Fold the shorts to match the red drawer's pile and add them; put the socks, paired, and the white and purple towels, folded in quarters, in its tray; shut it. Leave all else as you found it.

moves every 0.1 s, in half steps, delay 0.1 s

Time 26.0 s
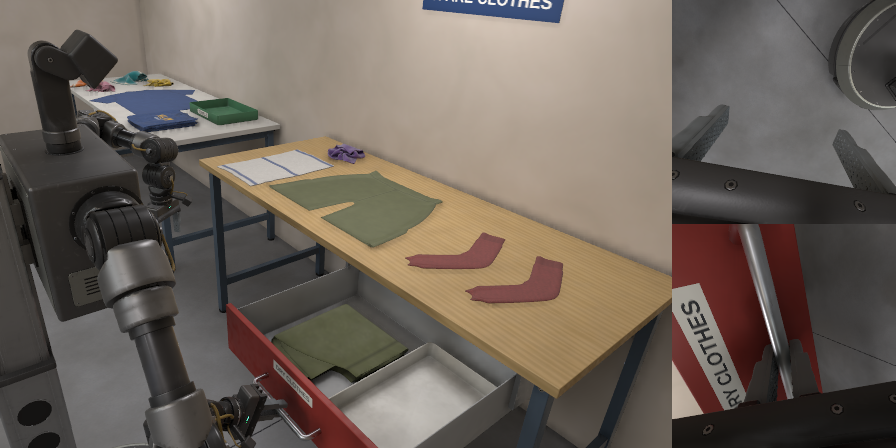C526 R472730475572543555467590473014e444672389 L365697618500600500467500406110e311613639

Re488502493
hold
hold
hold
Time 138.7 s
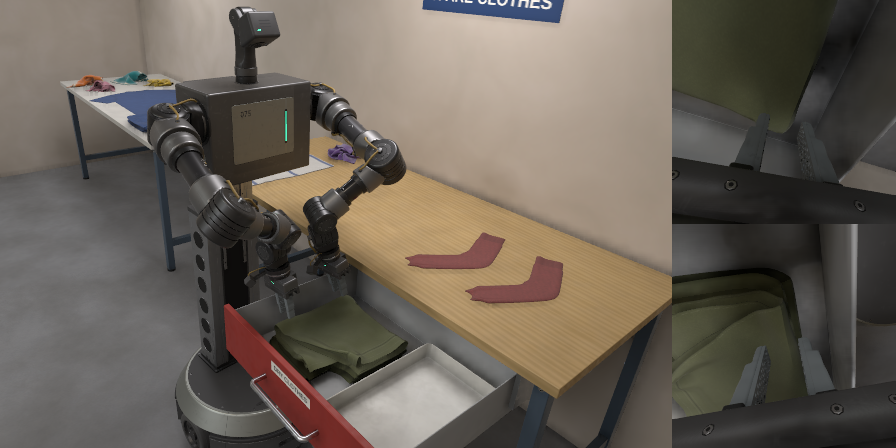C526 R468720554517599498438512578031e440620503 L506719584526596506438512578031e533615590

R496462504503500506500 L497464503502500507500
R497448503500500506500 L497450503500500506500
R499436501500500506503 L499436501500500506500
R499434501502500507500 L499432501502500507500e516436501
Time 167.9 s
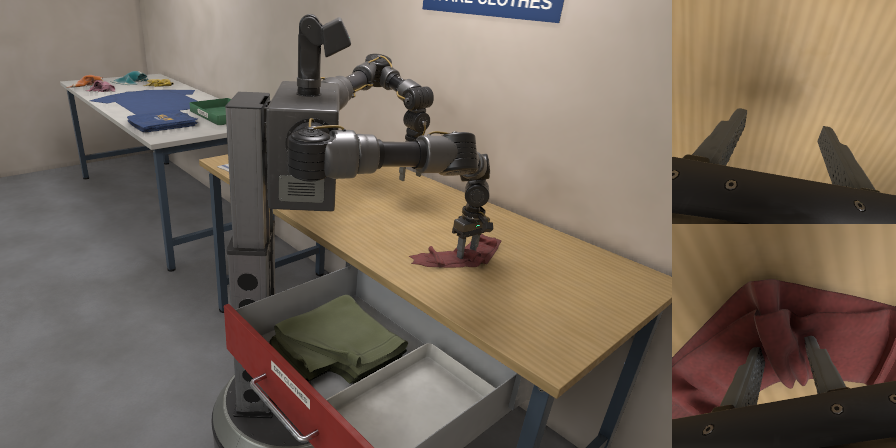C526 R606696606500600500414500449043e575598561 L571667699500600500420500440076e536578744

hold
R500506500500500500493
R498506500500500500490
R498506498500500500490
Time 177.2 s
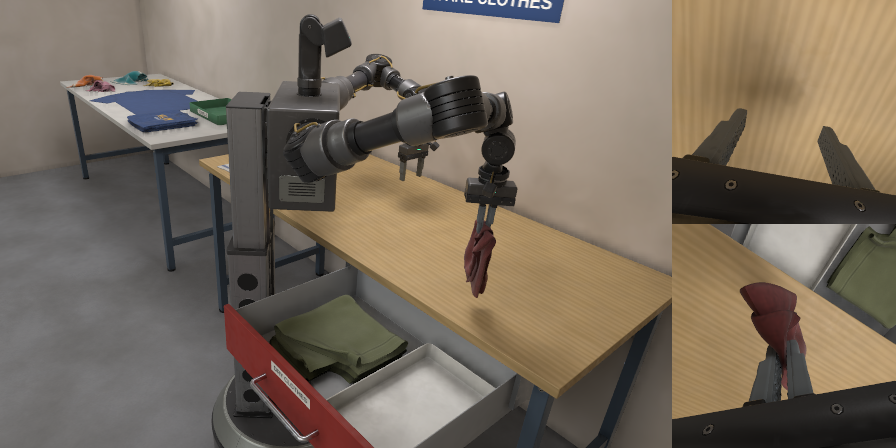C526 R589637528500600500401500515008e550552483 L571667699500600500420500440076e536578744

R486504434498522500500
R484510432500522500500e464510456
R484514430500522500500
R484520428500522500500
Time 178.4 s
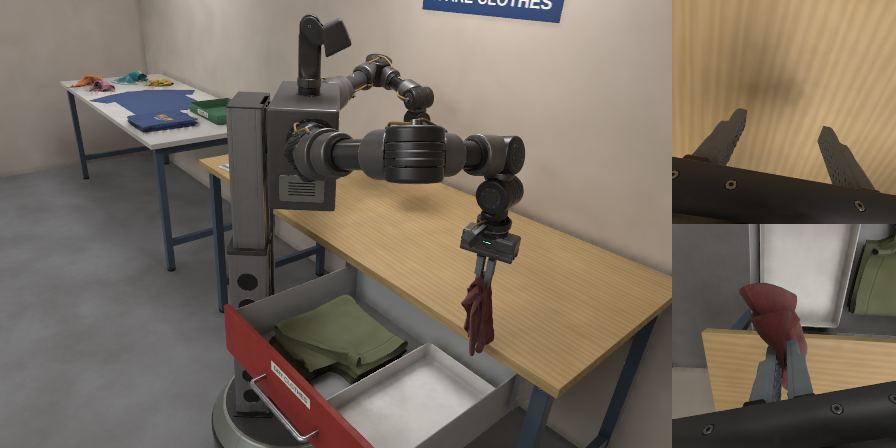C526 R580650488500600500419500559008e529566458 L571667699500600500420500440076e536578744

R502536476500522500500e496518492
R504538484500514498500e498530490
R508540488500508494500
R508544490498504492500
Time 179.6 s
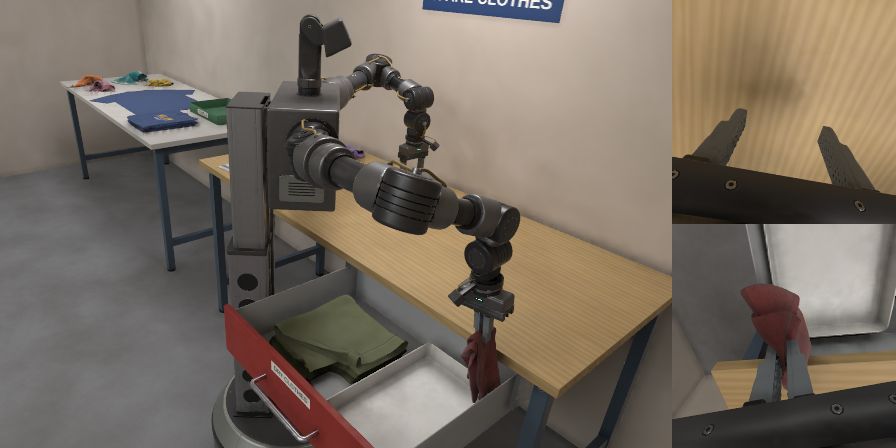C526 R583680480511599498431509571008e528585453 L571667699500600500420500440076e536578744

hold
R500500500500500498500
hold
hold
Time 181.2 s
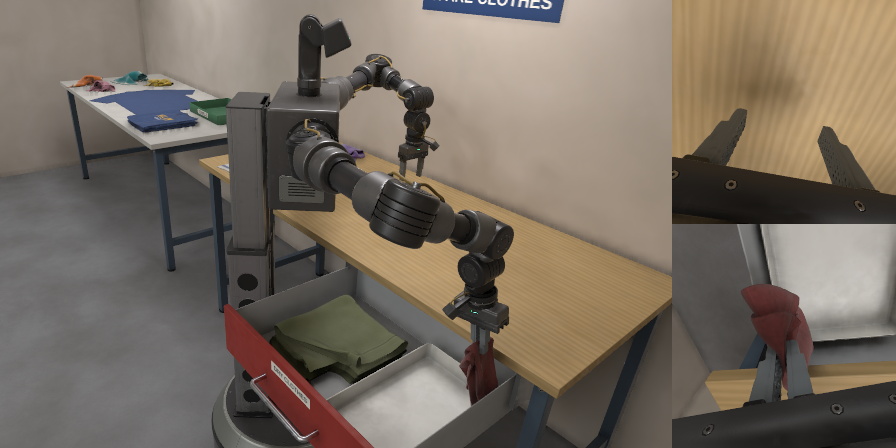C526 R584687480516599498433512573008e527590452 L571667699500600500420500440076e536578744

R498528508498506494500
R498526510500506494500
R496524512500504494500
R496524512498502494500
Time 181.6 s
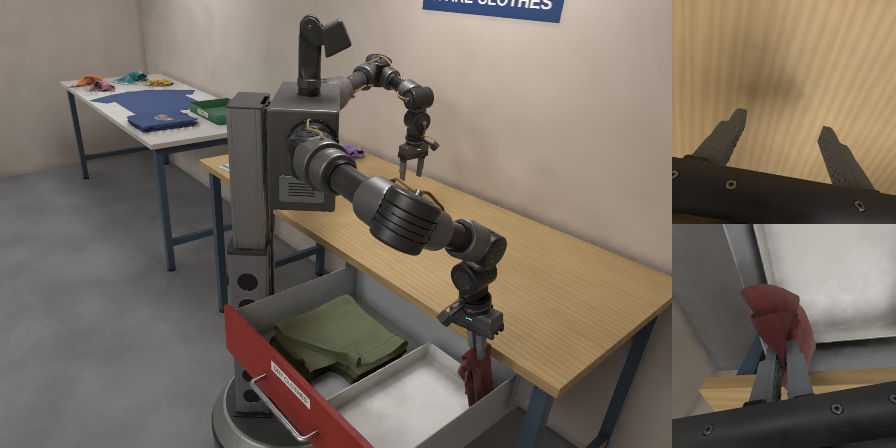C526 R583693482519598496436515575008e528593452 L571667699500600500420500440076e536578744

R496522514498502492500
R494522514498502492500
R492522516500502494500
R492524518500502494500
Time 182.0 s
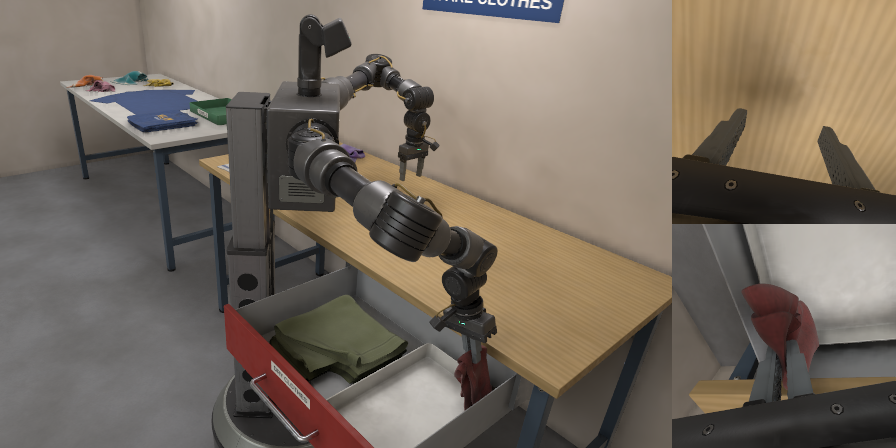C526 R582698485524597495438520576008e528596452 L571667699500600500420500440076e536578744

R492522520498502492500
R490522520498502492500
R490522518498502492500
R492524520500502494500
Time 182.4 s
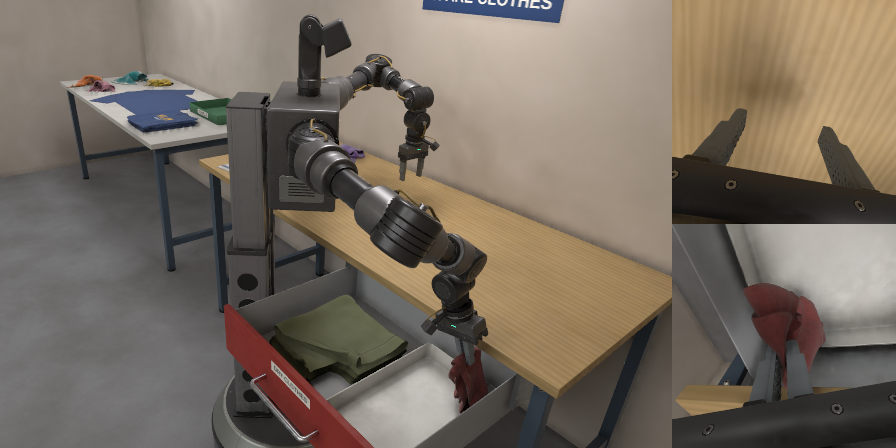C526 R581703489529596493440523576008e529600453 L571667699500600500420500440076e536578744

R492524520500500494500
R492524520500500492500
R490526522498500492500
R490526524498498492500e510518508
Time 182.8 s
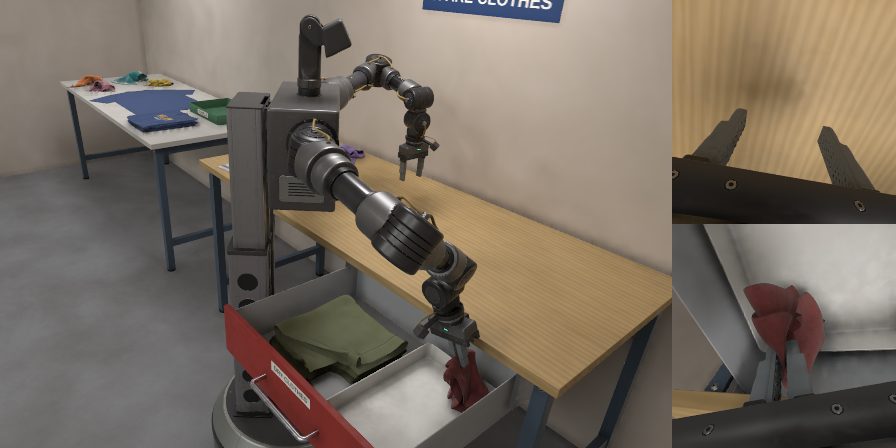C526 R579708493533594493441527576008e530604454 L571667699500600500420500440076e536578744

R488526524500498492500e508516508
R488526524500498492500e506520508
R488526524498500492500
R488528524498498492500
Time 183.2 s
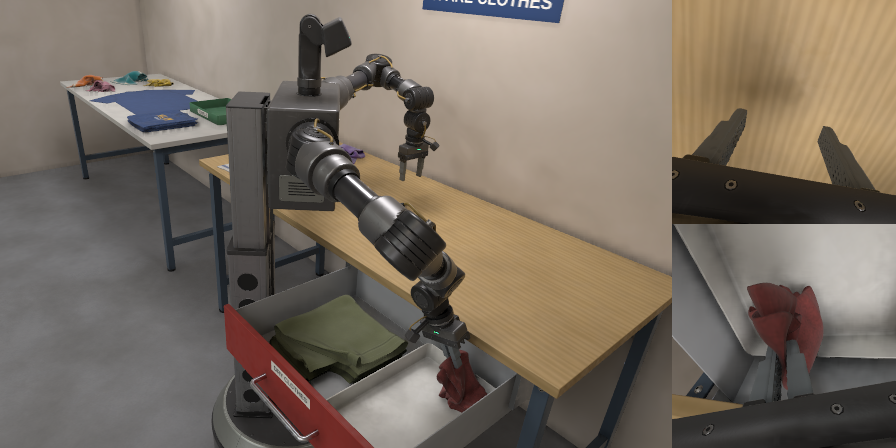C526 R577714498538592493442530575008e532608456 L571667699500600500420500440076e536578744

R488526524500498492500e494536506
R486526524500498492500e488538502
R486524524500500492500e490538504
R486524524500500494500
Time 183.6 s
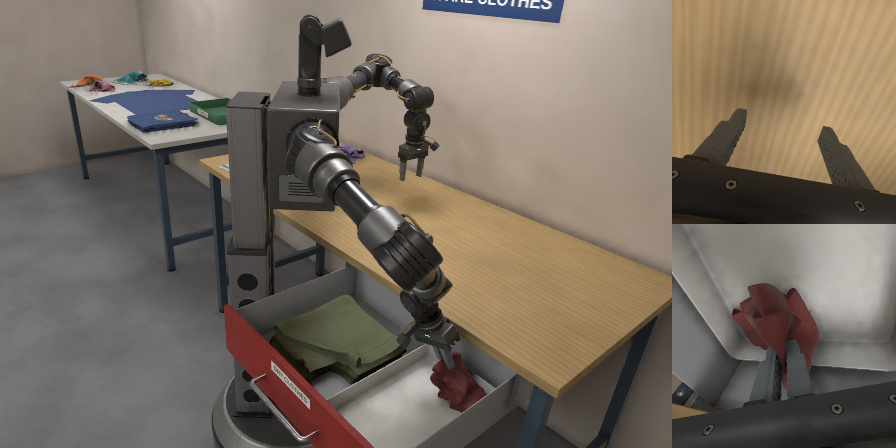C526 R574719503543590492442534574008e532614457 L571667699500600500420500440076e536578744

R486524526500498496500
R484524526498498496500
R484522524498500496500
R484522524500500496500
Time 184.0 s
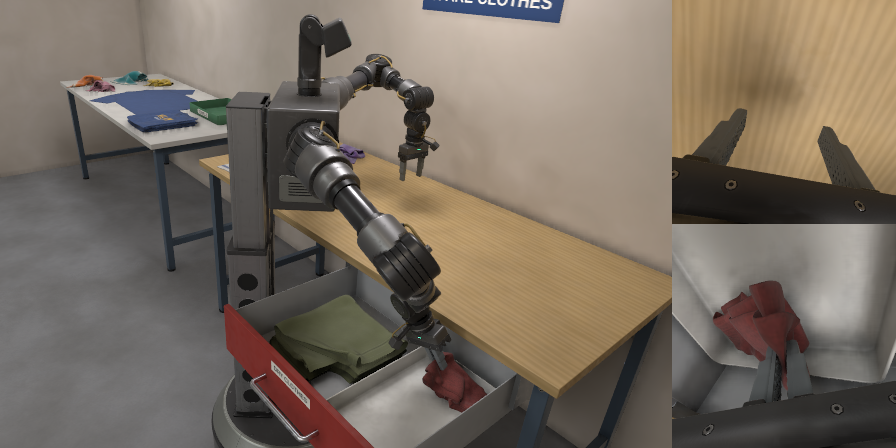C526 R571724508546588492443536574008e532621459 L571667699500600500420500440076e536578744

R484522524500500496500
R484522524500498496500
R484522526500498494500
R482520522
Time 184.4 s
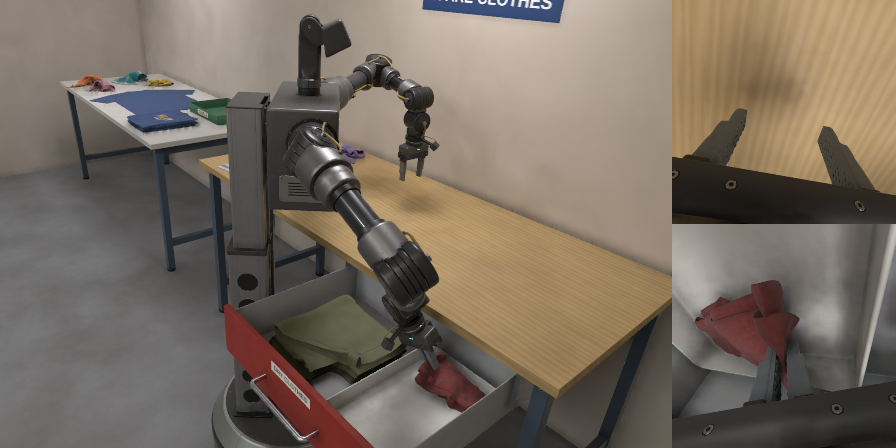C526 R568730514549587492444538573008e533628463 L571667699500600500420500440076e536578744

R488514514
R498504506500500498500
hold
hold
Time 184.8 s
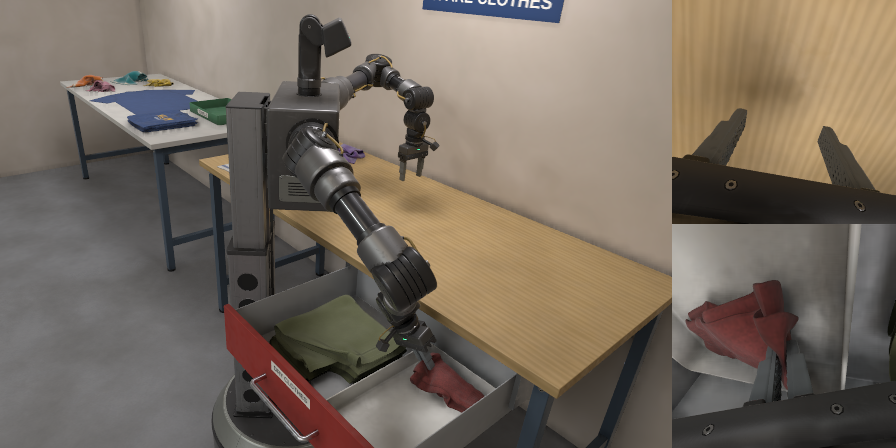C526 R566731516550587492444539573008e533631464 L571667699500600500420500440076e536578744

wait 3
R502500500
hold
hold
R500498500
hold
R502500502
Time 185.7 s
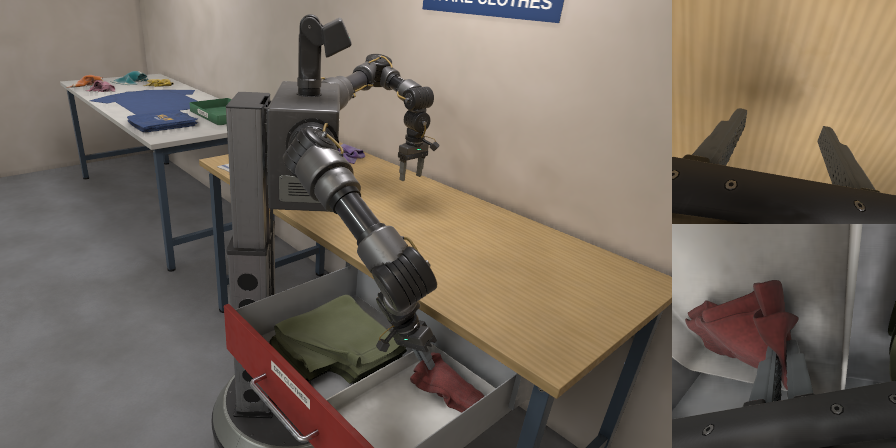C526 R566731516550586492444539573008e533631464 L571667699500600500420500440076e536578744

R508502508
R510504510
R508504510
R504502508500500500505
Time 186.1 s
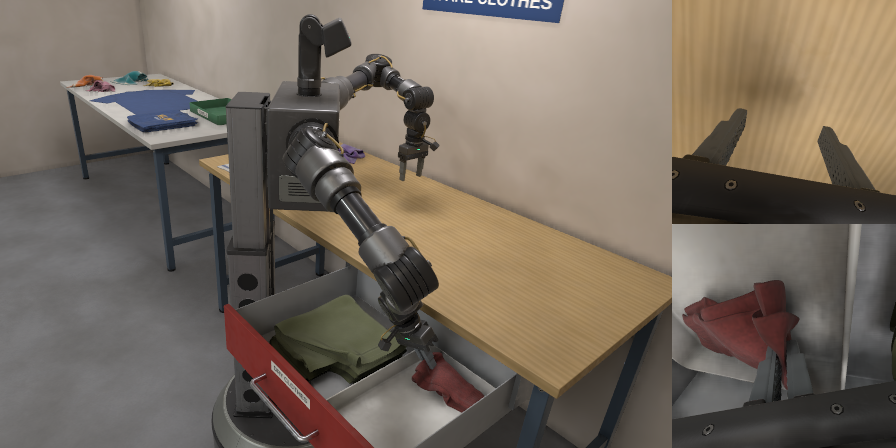C526 R568732517550586492444539573008e534631465 L571667699500600500420500440076e536578744

R500500506502500502500
R498500502502500502511
R498498502502500502500
R498498504504500504509
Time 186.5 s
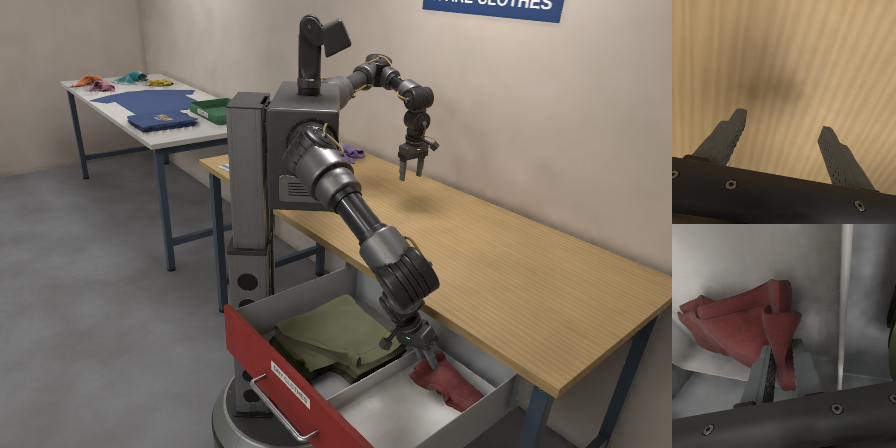C526 R568732519549587493443537573019e534632465 L571667699500600500420500440076e536578744

R498498504
R494496506504500502500
R488494512
R484490516500500500503
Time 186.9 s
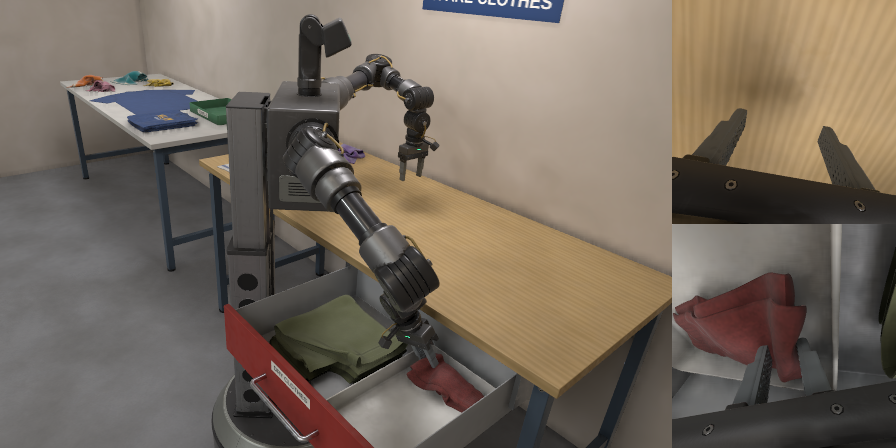C526 R567731520547588496443534574028e534631465 L571667699500600500420500440076e536578744

R482486516
R480480514500498504500
R480474504502498508500
R480464496502496510504
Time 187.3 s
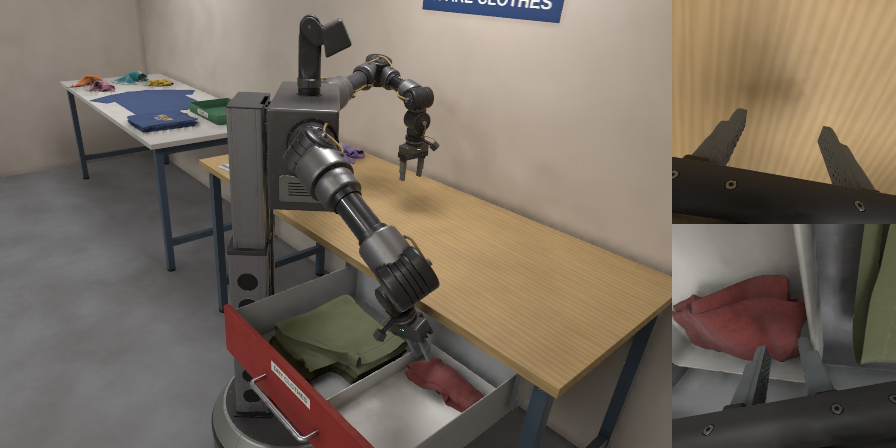C526 R563728523546589496442533574031e534631465 L571667699500600500420500440076e536578744

R474456490500496512500
R474448488500496512500
R474440486502496512500
R476436488502496512504
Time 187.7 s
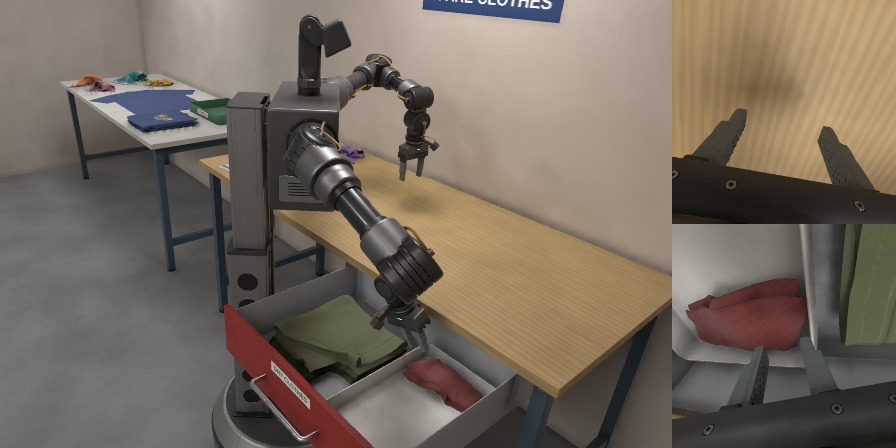C526 R558718521539592498437528572035e534624462 L571667699500600500420500440076e536578744

R482436490500496512500
R488434494498492514504e538436506
R494434496496486516500e538432510
R498432498496482518505e532428510
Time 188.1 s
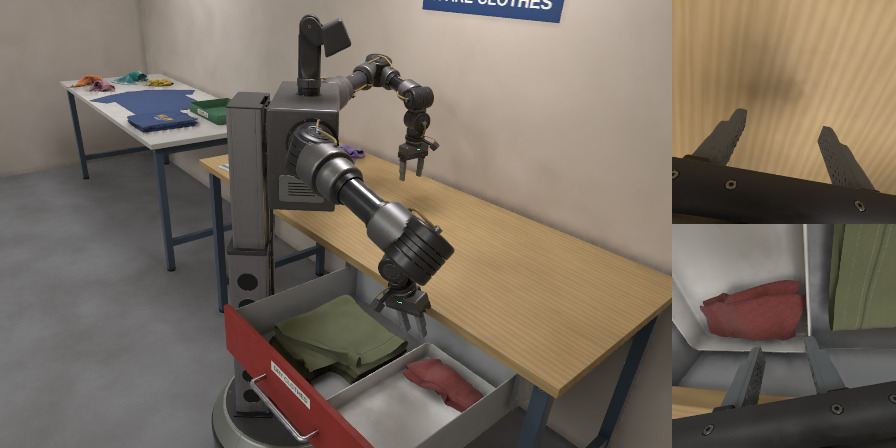C526 R554704519531595501431522569043e538613461 L571667699500600500420500440076e536578744

R498430496496480520500
R498424496496480520504
R500420494496480518500
R502418494494480518505
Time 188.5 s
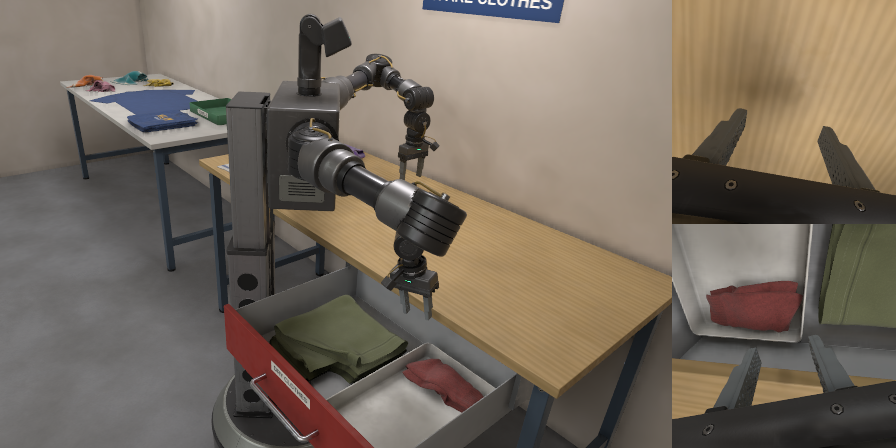C526 R554689519518598502420513558052e542599461 L571667699500600500420500440076e536578744

R504414496496478518500e500424506
R506410496496478520504e498412508
R506408496496478520500e494400510
R504428496496484516500e496422512
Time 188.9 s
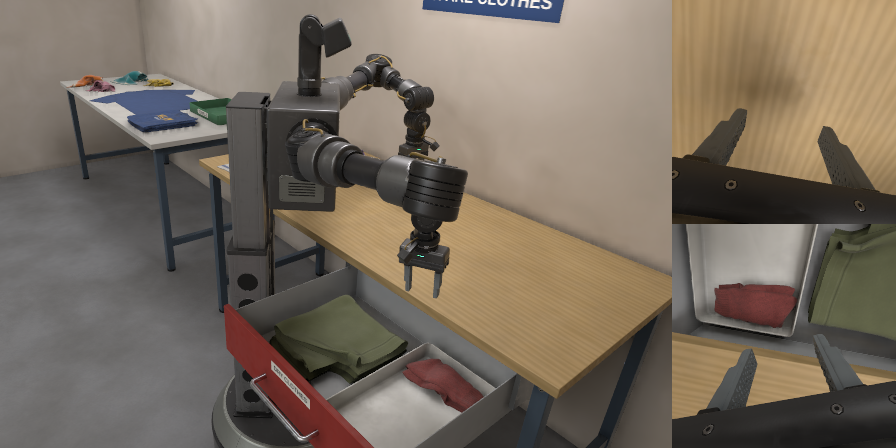C526 R555671517505600501411504545061e541583461 L571667699500600500420500440076e536578744

R502462498e496460506
hold
hold
hold
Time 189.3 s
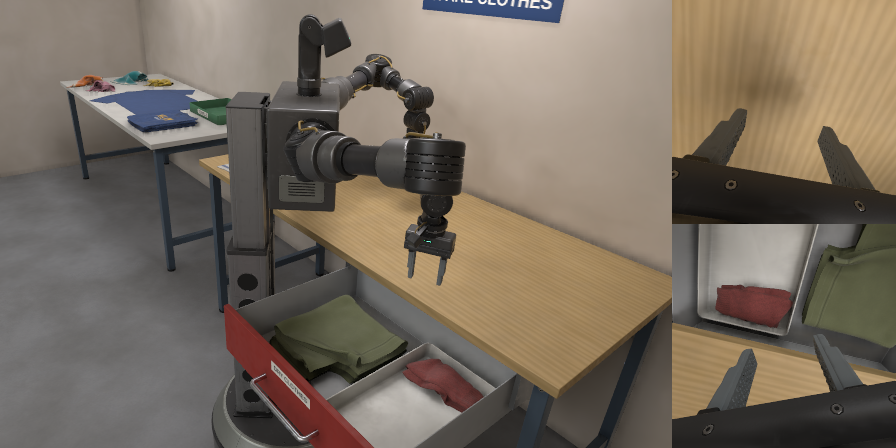C526 R555664517500600500409500541061e540572463 L571667699500600500420500440076e536578744

hold
hold
B495500499
B485500496
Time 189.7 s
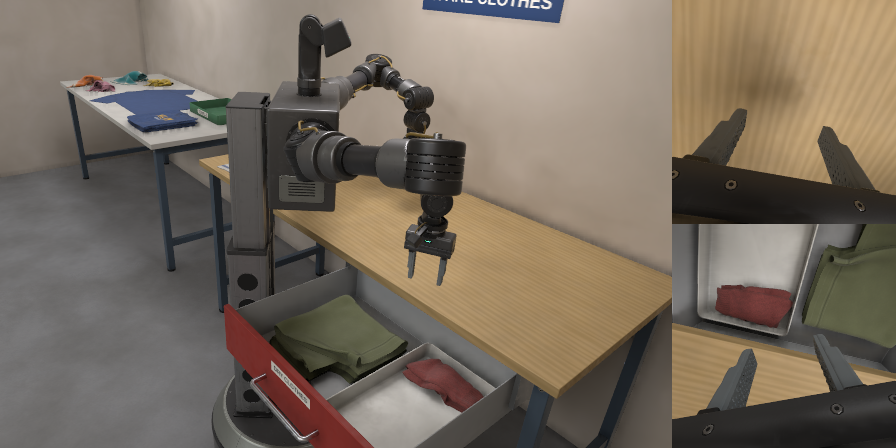C526 R555664517500600500409500541061e540572463 L571667699500600500420500440076e536578744

B474500492
B464500489
B454501486
B446501484
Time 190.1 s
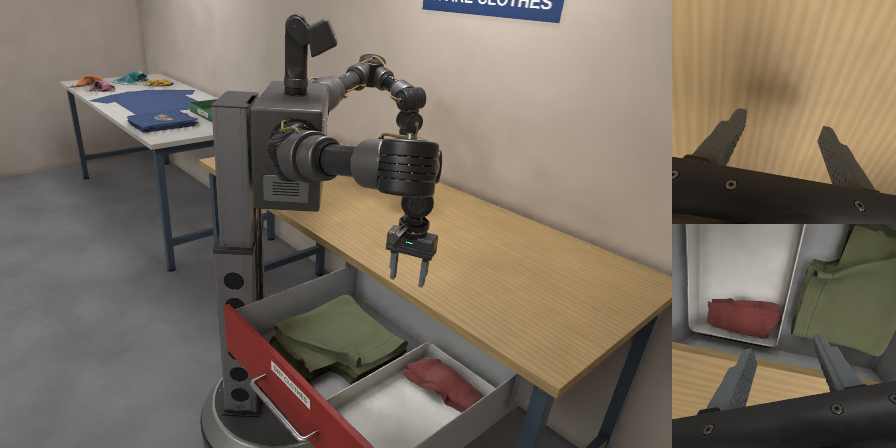C526 R541664515500600500410500543061e527572462 L561667697500600500418500442076e529578743

B439501482
B435501481
B433501479
B432501479
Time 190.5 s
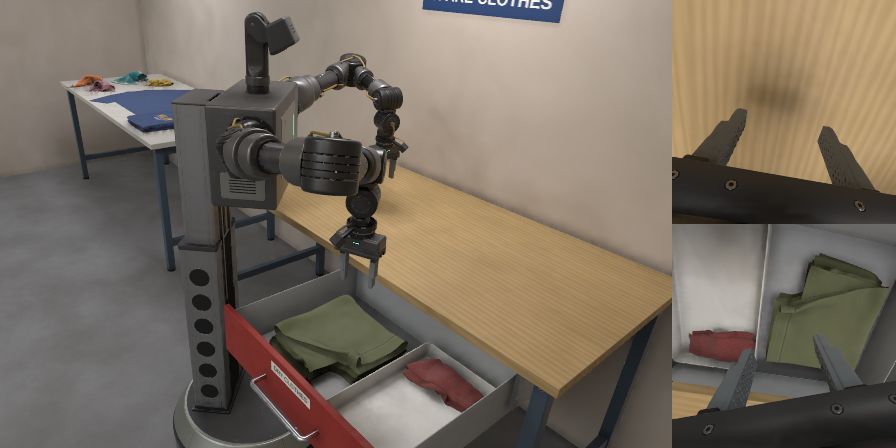C526 R510664512500600500412500548061e495572460 L540667692500600500415500447076e512578740

L502500500 B432501479
R500500500 B435501479
B438501481
B445501483
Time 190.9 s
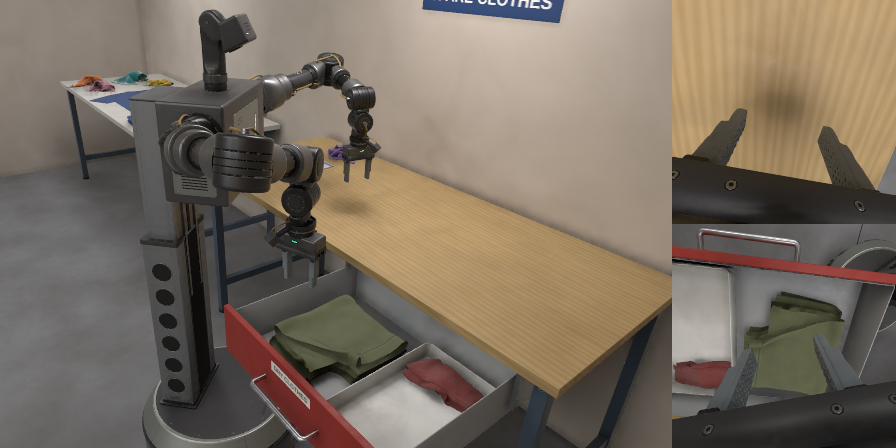C526 R476664510500600500415500553061e458572459 L517667689500600500412500452076e492578738

B453501486
B462501488
B472500492
B483500496
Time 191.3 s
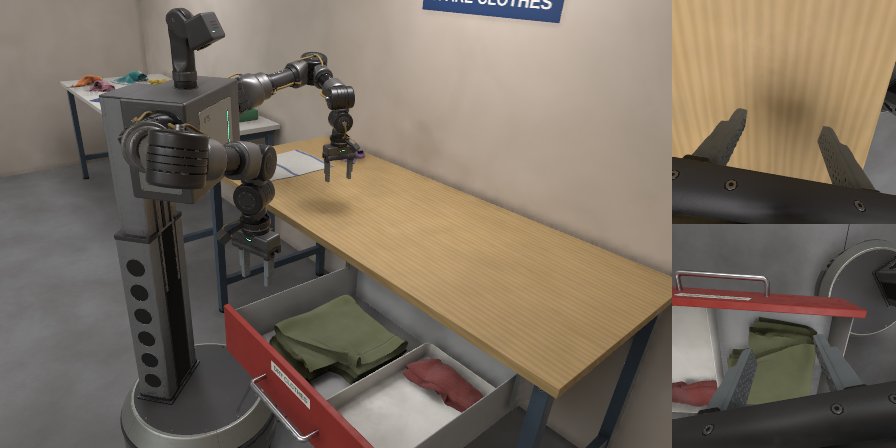C526 R452664511500600500418500557061e430573460 L502667687500600500410500456076e478578737

hold
B499500502
L504502499 B501500510
B500500518
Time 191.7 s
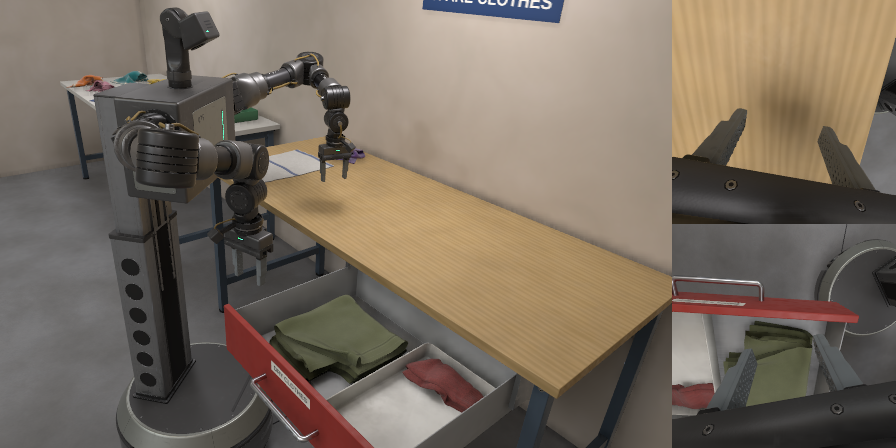C526 R450664511500600500418500557061e425573461 L499667688500600500410500456076e474578738

R498498502 B500500525
L494500503 B500500532
R500498502 B500500539
R504500502500498500500 L500500502 B500500546
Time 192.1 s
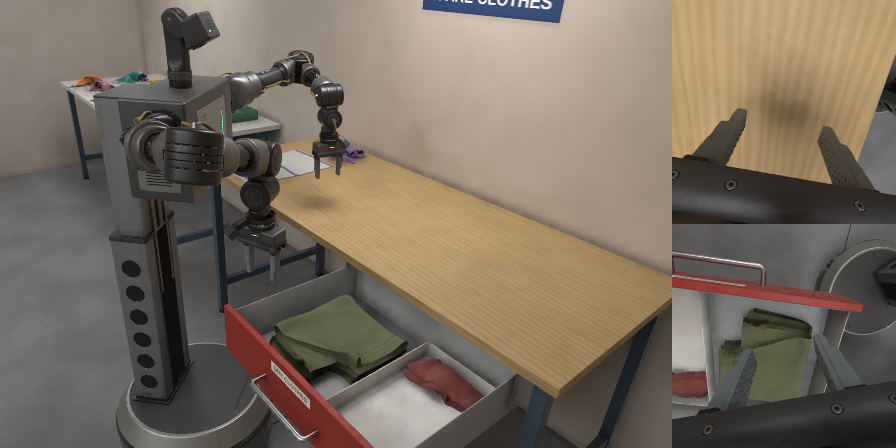C526 R458664518500600500413500550061e436572465 L492667697500600500414500449076e465578744

B500500551
L500500502 B500500557
B500500562
L498500502 B500500567
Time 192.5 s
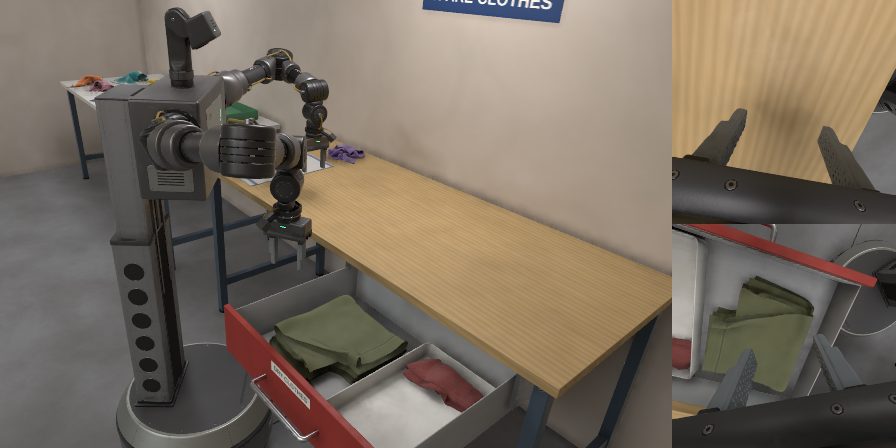C526 R472664532500600500406500535061e457572475 L477667714500600500423500436076e443578756

B500500572
B500500575
B500500578
R500500502 L498500500 B500500581
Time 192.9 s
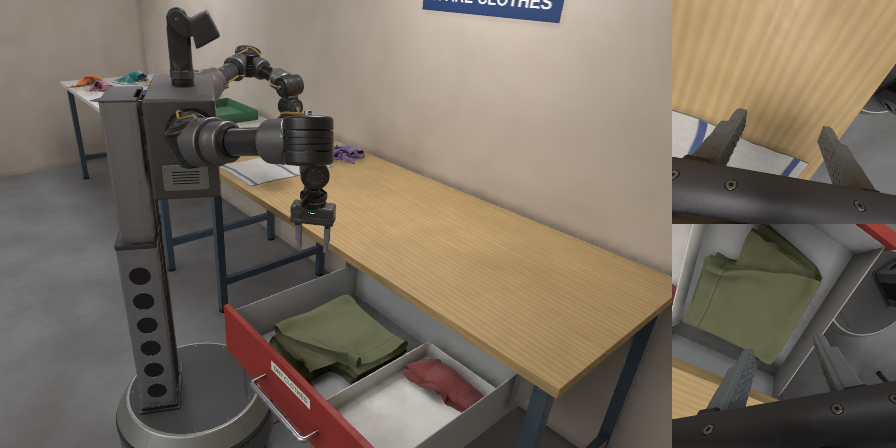C526 R489664557500600500401500511061e490572501 L449667736500600500441500419076e402578768

B500500583
B500500584
B500500587
B500500586
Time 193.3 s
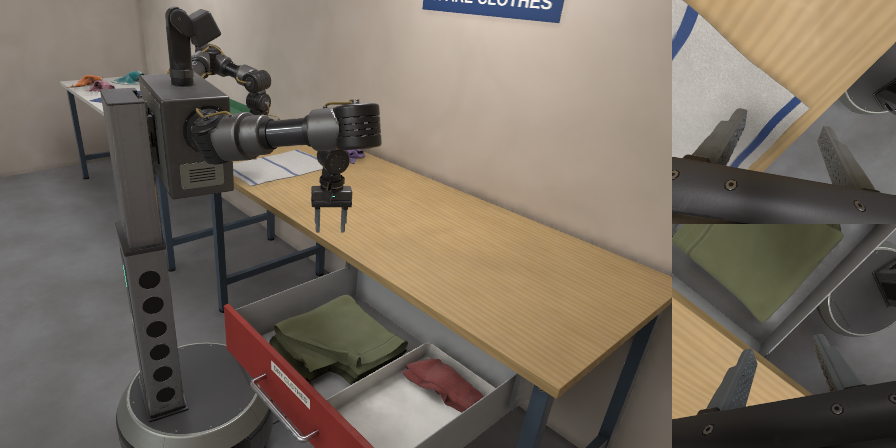C526 R498664582500600500401500489061e509572524 L420667748500600500461500408076e372578770

B500500585
B500500585
B500500584
B500500581
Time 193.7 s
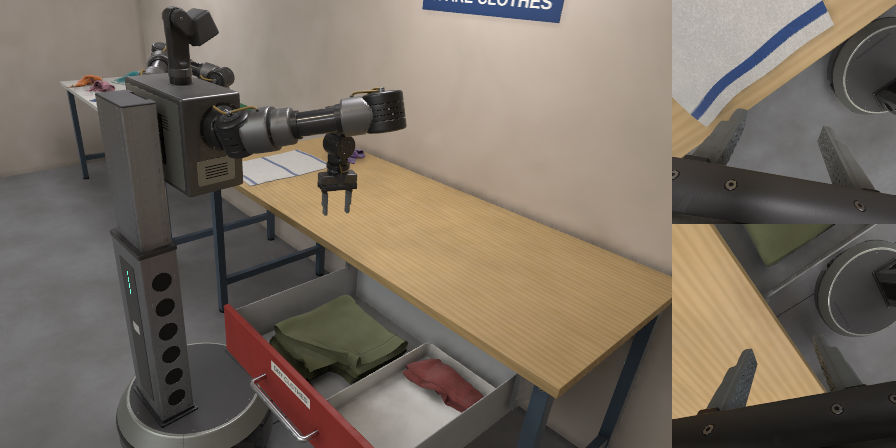C526 R501664617500600500408500461061e529572569 L380667754500600500488500401076e323578760

B500500579
B500500575
B500500571
B500500566
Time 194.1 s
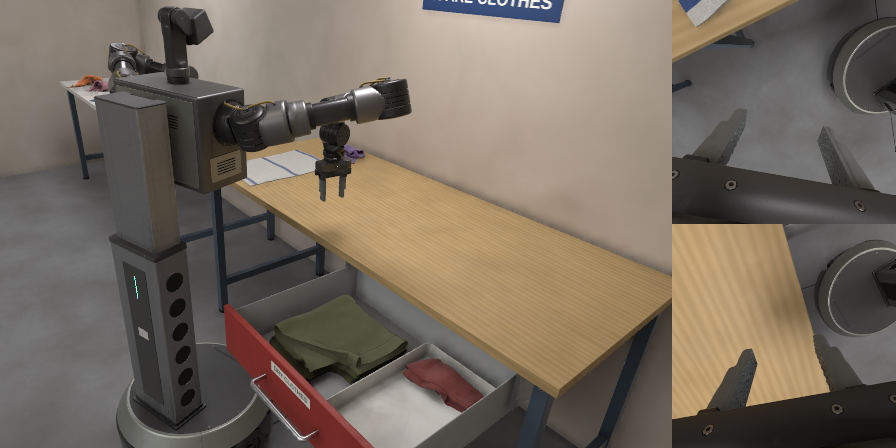C526 R497664641500600500417500444061e534572596 L351667751500600500508500400076e298578748

R501500497 B500500562
B500500557
B500500551
B500500544
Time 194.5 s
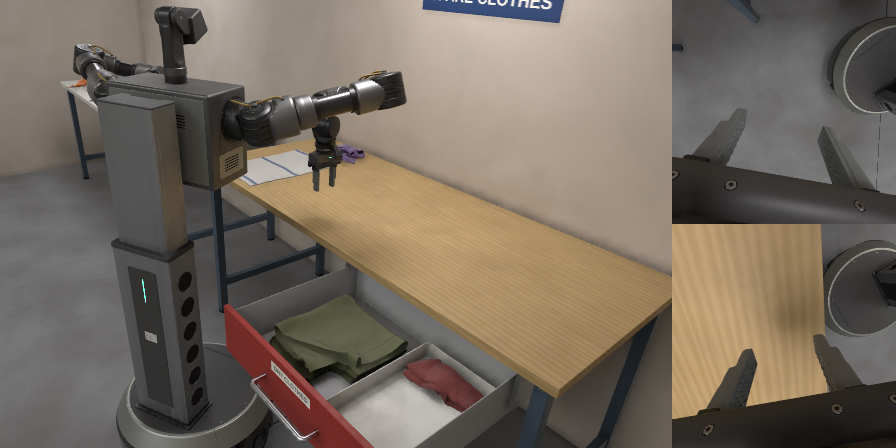C526 R490664662500600500429500430061e534572625 L326667744500600500525500403076e274578731

B500500538
L503498501 B500500531
B500500524
R501500498 B500500517
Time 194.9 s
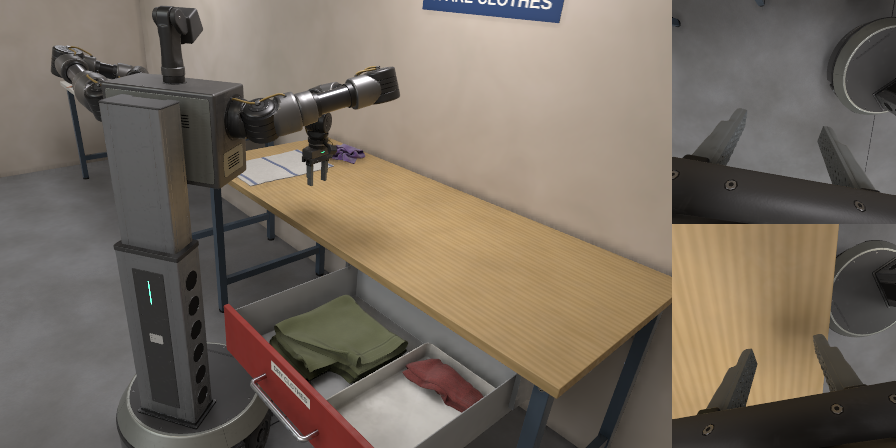C526 R484664673500600500436500423061e532572643 L313667738500600500536500407076e261578718

R503500497 L502500499 B500500510
B501500503
L502500499 B508500500
B520500499
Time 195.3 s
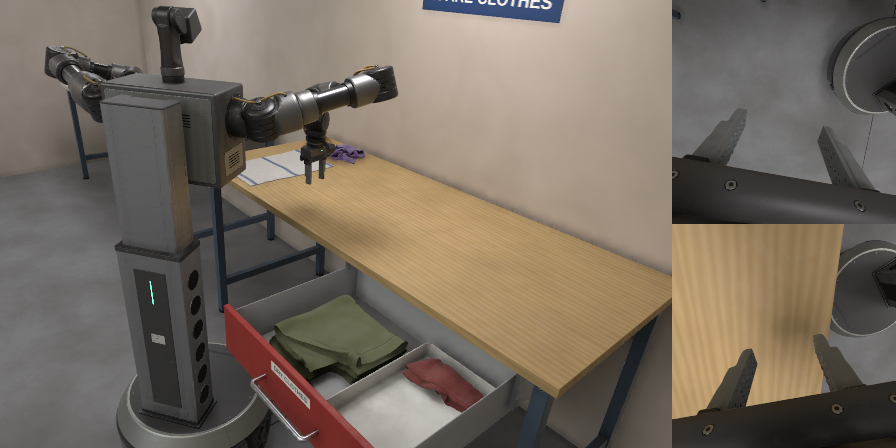C526 R483664676500600500438500421061e531573648 L310667736500600500538500407076e258578714

B533500499
B543500499
B551500500
B559500500
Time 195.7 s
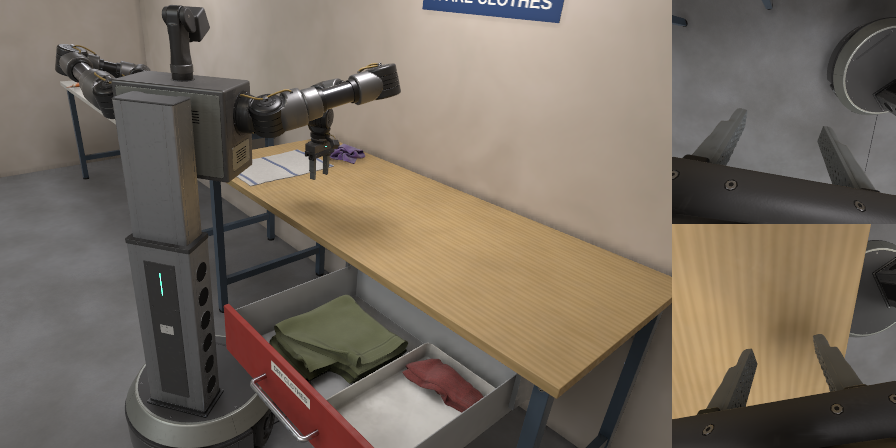C526 R487664690500600500438500421061e534573659 L314667751500600500538500407076e261578726

B563500500
B567500500
B566500500
B565500499
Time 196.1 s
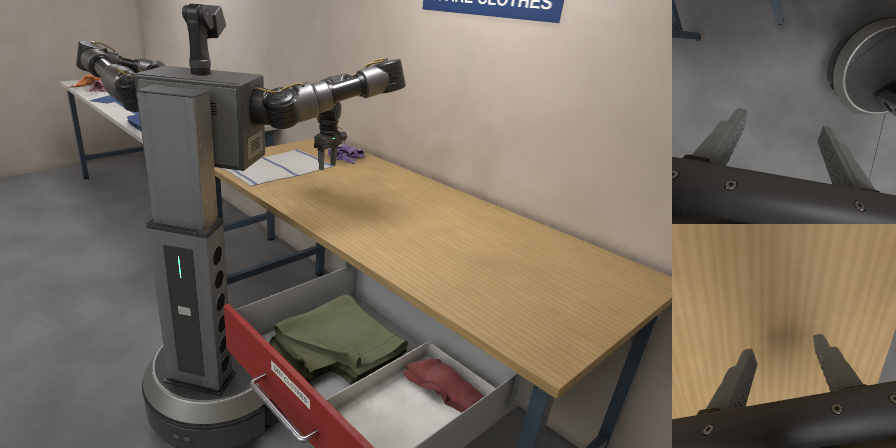C526 R494664716500600500438500421061e541573685 L321667777500600500538500407076e268578752

B561500499
B553500500
R499498496 B544500500
B535500500
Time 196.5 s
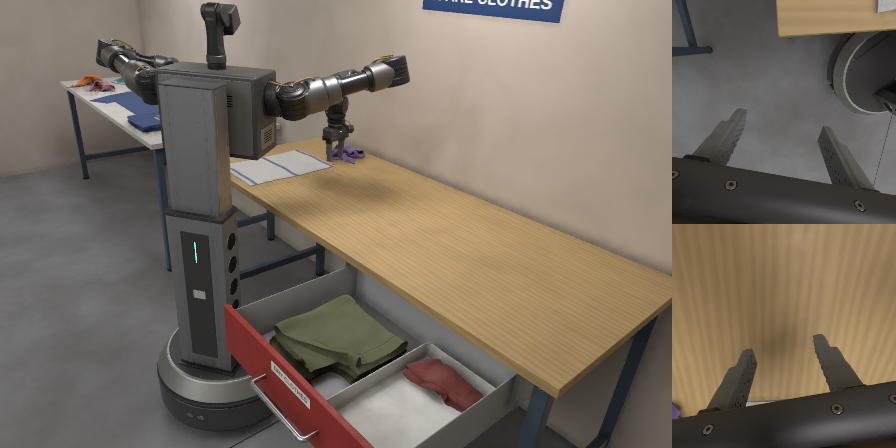C526 R500665741500600500438500421061e548573709 L328667802500600500538500407076e275578777

B523500500
B511500500
hold
hold
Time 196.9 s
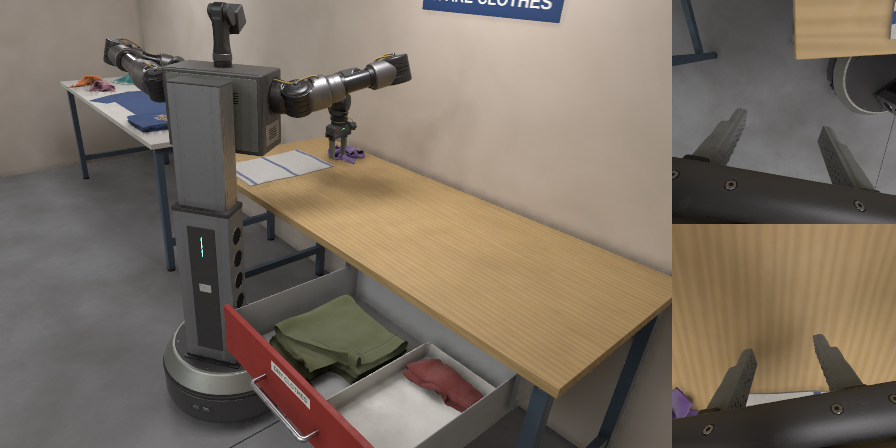C526 R503665749500600500438500421061e551573720 L330667810500600500538500407076e278578787

hold
hold
hold
R491506527500488500500 L524506488
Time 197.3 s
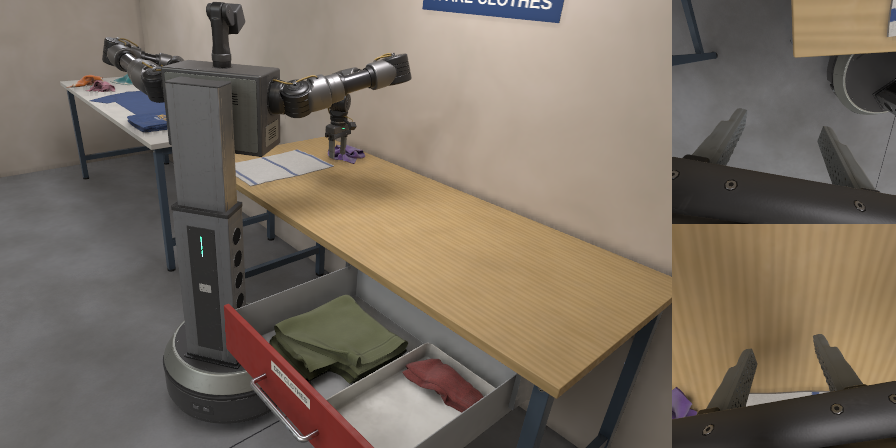C526 R502664748500600500438500421061e551573720 L330667809500600500538500407076e278578787

R480512551500476500503 L544510472500498500500
R476516564500468500500 L556512469
R476516566500468500500 L556514471
R476516566500468500500 L558514470500498500500
